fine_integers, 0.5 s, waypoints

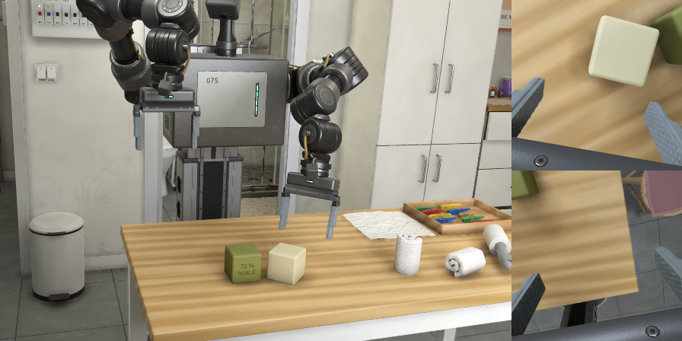R 571 -274 1107, 0 0 -100, 0 -100 0, 110. L 687 21 932, 18 -16 -97, -68 -73 0, 100. Camera 1829 -498 1403, -91 31 -26, 31 95 5
57094,-27368,110675,-31413,-15,2,11000,68684,2135,93199,28250,-11064,3472,10000

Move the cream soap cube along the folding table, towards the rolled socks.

57119,-27346,110661,-31416,-14,5,11000,71002,-1341,87019,27622,-11020,4804,10000
